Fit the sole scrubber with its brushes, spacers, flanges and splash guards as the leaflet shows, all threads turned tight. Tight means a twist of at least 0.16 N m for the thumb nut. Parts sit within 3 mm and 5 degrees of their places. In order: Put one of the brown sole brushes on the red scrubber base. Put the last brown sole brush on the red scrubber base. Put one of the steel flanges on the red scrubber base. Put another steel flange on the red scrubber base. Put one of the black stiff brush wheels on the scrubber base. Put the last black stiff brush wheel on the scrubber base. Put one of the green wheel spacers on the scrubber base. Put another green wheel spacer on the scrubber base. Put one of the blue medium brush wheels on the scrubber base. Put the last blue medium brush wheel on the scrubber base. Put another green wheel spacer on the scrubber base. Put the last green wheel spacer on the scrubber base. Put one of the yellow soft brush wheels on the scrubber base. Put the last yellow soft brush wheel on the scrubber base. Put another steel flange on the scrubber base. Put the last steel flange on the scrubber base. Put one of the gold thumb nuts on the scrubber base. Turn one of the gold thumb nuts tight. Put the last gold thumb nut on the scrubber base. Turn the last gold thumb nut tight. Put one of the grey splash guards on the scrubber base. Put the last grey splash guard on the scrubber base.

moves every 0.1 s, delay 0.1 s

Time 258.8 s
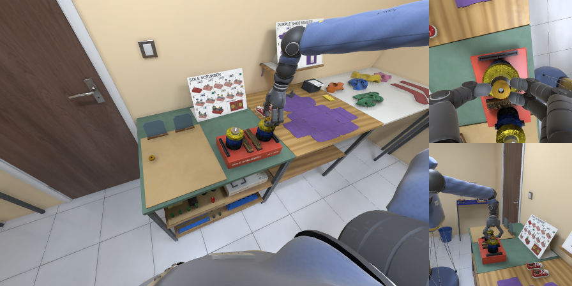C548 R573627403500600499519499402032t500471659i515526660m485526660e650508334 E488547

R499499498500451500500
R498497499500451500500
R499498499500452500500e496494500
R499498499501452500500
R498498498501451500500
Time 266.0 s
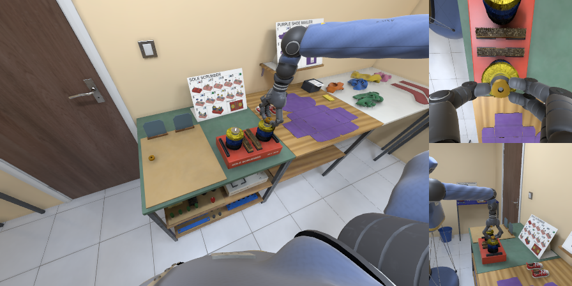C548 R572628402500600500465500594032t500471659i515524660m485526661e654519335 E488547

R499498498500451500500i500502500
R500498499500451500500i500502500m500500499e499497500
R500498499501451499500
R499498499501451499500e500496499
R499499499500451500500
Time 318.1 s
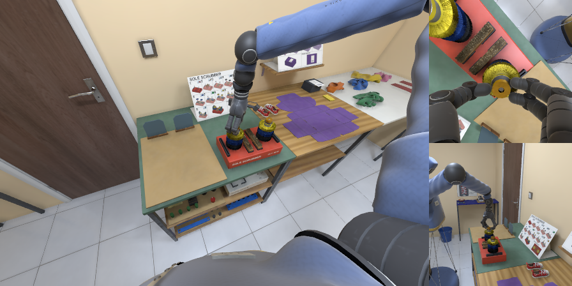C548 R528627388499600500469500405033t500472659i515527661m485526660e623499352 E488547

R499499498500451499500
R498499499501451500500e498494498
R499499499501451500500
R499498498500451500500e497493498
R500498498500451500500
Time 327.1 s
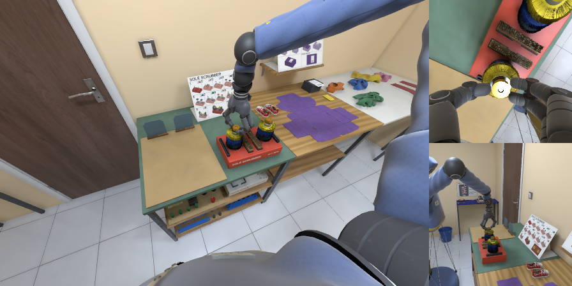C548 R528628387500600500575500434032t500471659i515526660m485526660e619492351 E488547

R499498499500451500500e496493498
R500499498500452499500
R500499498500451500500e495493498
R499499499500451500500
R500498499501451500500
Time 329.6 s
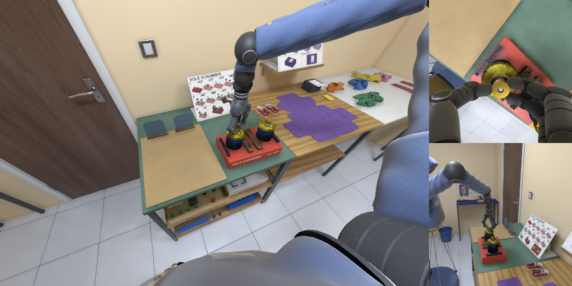C548 R528628387500600500559500581023t500475658i515521660m485520660e622498352 E488547

R499498499500546500500t500510496
R499498500500548500500i500492497
R499498500500549500500e504509502
R499498499500549500500
R500498499500549500500
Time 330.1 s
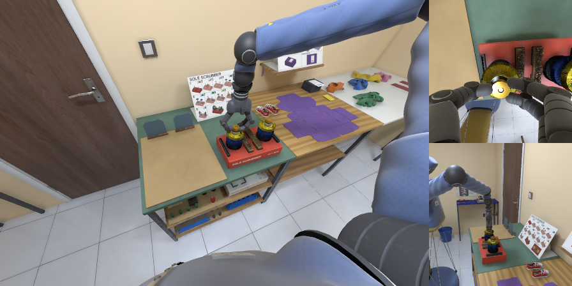C548 R528628387500600500599500510023t500475658i515520660m485520659e624502354 E488547

R500498500500548500500e504508501
R500498500500547500500e502505501
R499498499500547500500e502498499
R499498499500548501500
R500498499500548501500e503503499
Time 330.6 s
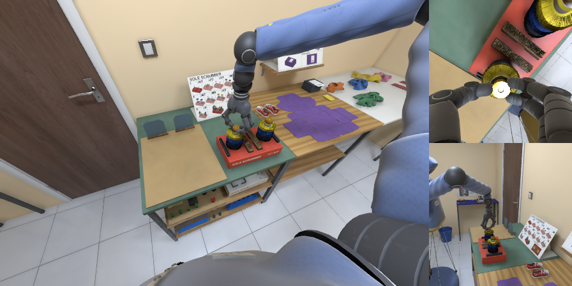C548 R528628387500600500572500430023t500475659i515521660m485520660e624504354 E488547

R500499499500548500500
R500498499500548500500
R500498499499549500500e504510502
R500498499500549500500
R500498499500548500500e503507501
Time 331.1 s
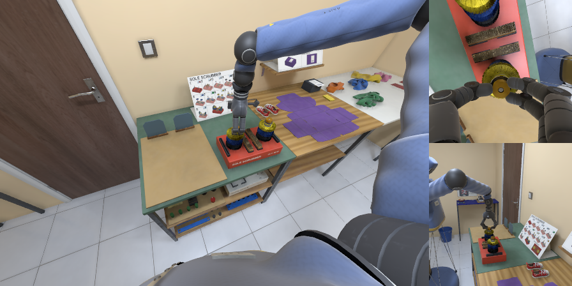C548 R528628387500600500491500400023t500475659i515521660m485520660e626507354 E488547

R500498499500548501500
R500498499500549501500e505508500
R500499499500549500500
R500498499500543500500e501505501
R499498499500534500500e498493498
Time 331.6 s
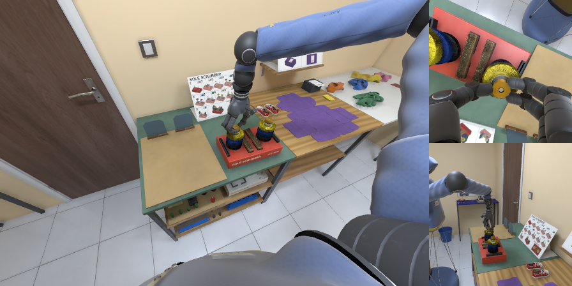C548 R528628388500600500418500443023t500476659i515521660m485521660e627510355 E488547

R499498499500528500500e497487497
R499498499500525500500
R499498499500525500500
R499498499500525500500e503504500
R499498499500526500500
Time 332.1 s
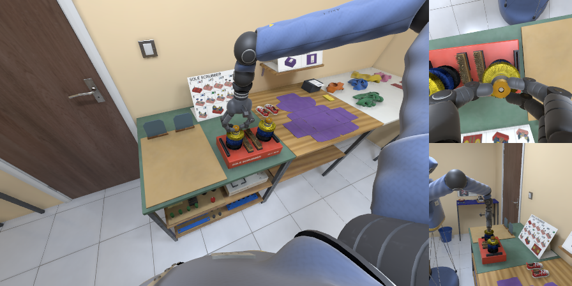C548 R528628388500600500400500490023t500476659i515521660m485520660e626508355 E488547

R499498499500526500500
R499498499500522500500e503504500
R499499499500493500500
hold
hold
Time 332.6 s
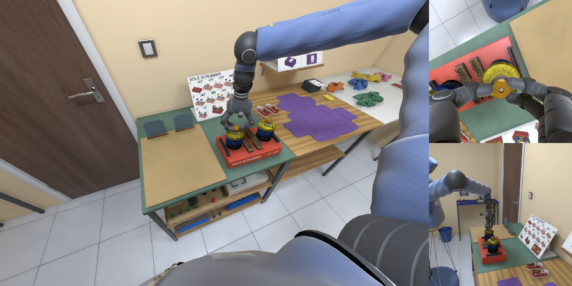C548 R528628388500600500400500508022t500476659i515521660m485520659e626509355 E488547

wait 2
R499498499t500506498i500494498m500496499
R499497499t500501500i500499500m500499500
Rt500499500i500501500m500501500
R499495499t500498499i500502499m500503499
R499487498t500497499i500503499m500504499
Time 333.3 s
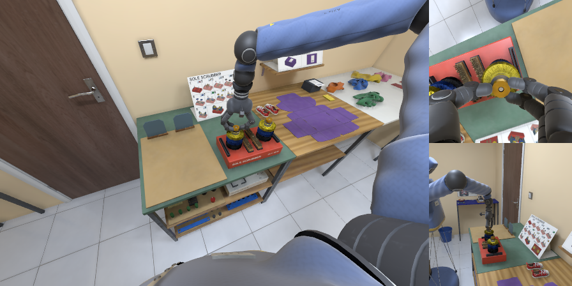C548 R528628387500600500400500508025t500474659i515522661m485521660e626509355 E488547

R499477498t500494500i500506499m500507499e502488494
R499473498t500496500i500506500m500506500e501478490
R499475499t500498500i500504500m500504501e497474489
R500484499m500502501e497483493
R499493499t500501500
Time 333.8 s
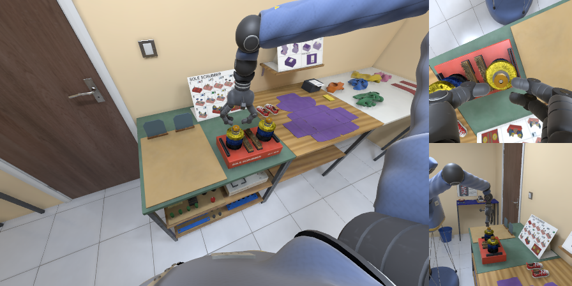C548 R528617387500600500400500508037t500469659i515529660m485528660e626500351 E488547

hold
hold
hold
Rt500493507i500507507m500508507
Rt500476517i500526517m500527517
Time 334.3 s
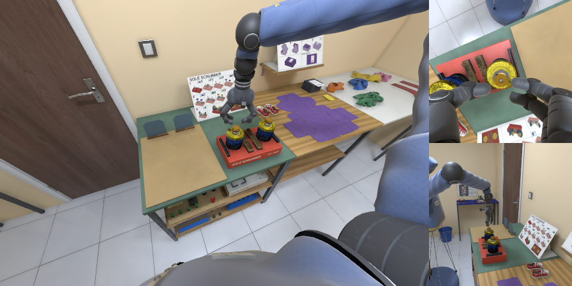C548 R528617387500600500400500508036t500470659i515529660m485528660e625498350 E488547

Rt500452520i500548519m500548519
Rt500452512i500552510m500553510
Rt500462502
Rt500480497i500517498
Ri500506499m500506499
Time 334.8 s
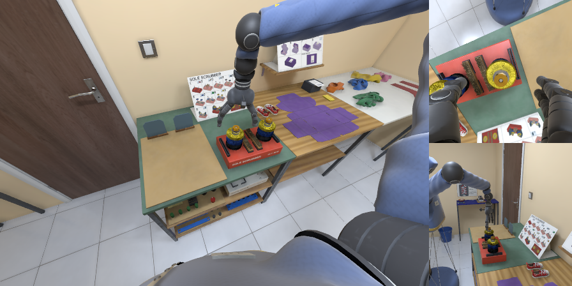C548 R528617387500600500400500507151t500414678i515586679m485587679e625498350 E488547

hold
R498499500t500503499i500495500m500495500
R492500504500499500500t500512500i500488500m500488500
R484501510500497500500i500488500m500488500
R475503517500493500500t500511500i500489500m500489500
R470504522501488500500t500508500i500489500m500489500
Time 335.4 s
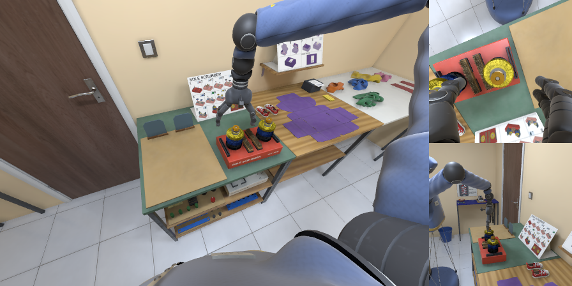C548 R525617390500600500400500506139t500418677i515579678m485580678e622498353 E488547

R470503522501484500500t500506500i500489500m500489500e470499515
R474502518500482501500t500506500i500489500m500489500e473497511
R477501515500481501500t500506500i500489500m500489500e479499509
R480501514501481501500t500507500i500489500m500489500e481502509
R481502513501481501500t500508500i500489500m500489500e482502508
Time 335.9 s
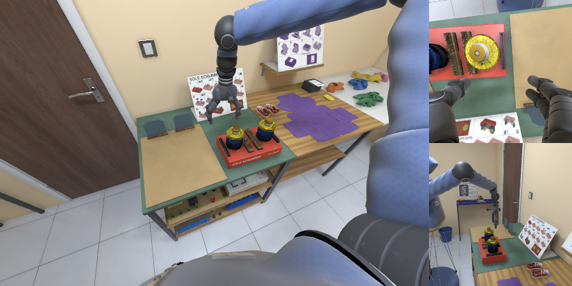C548 R511620401500600499403499477113t500429677i515564678m485564678e607497360 E488547

R481502513501481501500t500508500i500489500m500489500e482501508
R482502512500481501500t500509500i500489500m500489500e481502508
R482501512500481501500t500509500i500488500m500488500e480501507
R482502513500481501500t500509500i500488500m500488500
R481501513500481501500t500509500i500488500m500488500
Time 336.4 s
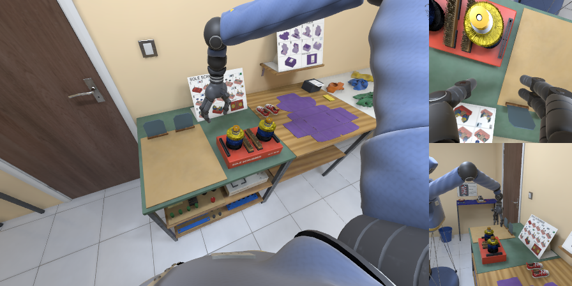C548 R502621408498600499417498445085t500441677i515547678m485548678e596496364 E488547

R481502512500481500500t500509500i500488500m500488500
R481501512501481500500t500511500i500487500m500487500
R481501512501481501500t500512500i500487500m500487500
R481501513500481501500t500512500i500487500m500487500e476499505
R482502513500481500500t500513499i500494499m500494499e473499505
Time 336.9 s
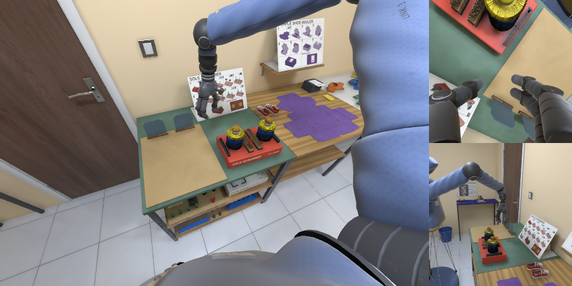C548 R491623416498600497444496417048t500457677i515527679m485528679e582496367 E488547

R481501513500481500500t500513499i500495499m500494499e473500505
R481502512500481500500t500513500i500497500m500497500e474502505
R482502512500482501500t500505500i500499500m500499500e477509507
R482502512500482501500t500503499i500495499m500496499e480515509
R482502513500481500500t500504500i500499500m500499500e476513508
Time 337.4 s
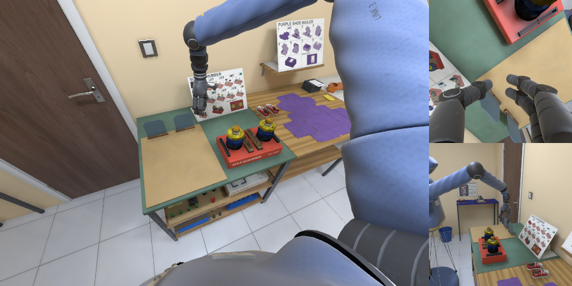C548 R483624423499600495472495404025t500473677i515521678m485521678e571496369 E488547

R481501513500481500500t500505498i500498499m500497499e471506505
R480502512500481500500t500510497i500495498m500494498e469505504
R480501513500481500500t500502500i500501500m500501500e472513506
R478502515500481500500t500502500i500499500m500499500e470517507
R475504518500481500500t500504499i500497499m500497499
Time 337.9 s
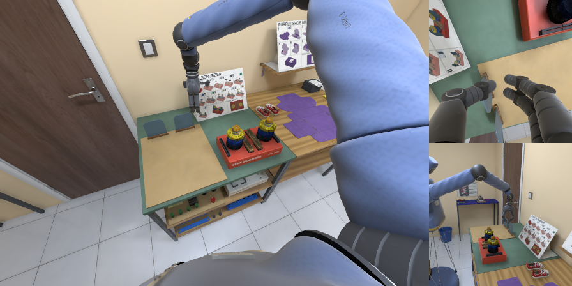C548 R474626430500600494507494400013t500481674i515516676m485516676e557500372 E488547

R471506520500482500500t500499501i500501501m500501501e457517504
R469510521501486500500i500503501m500503501e456526506
R471513520501491500500e458528505
R481515513
R491514506
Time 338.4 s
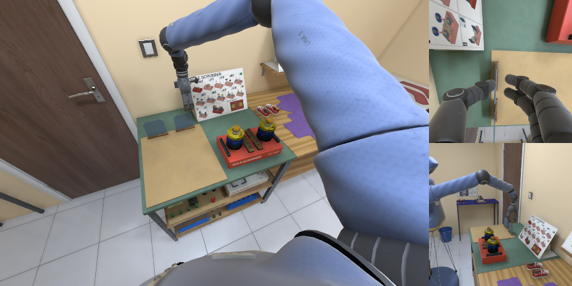C548 R460631441502600493535493406017t500479676i515519678m485519678e537509375 E488547

R498509501
hold
hold
hold
hold
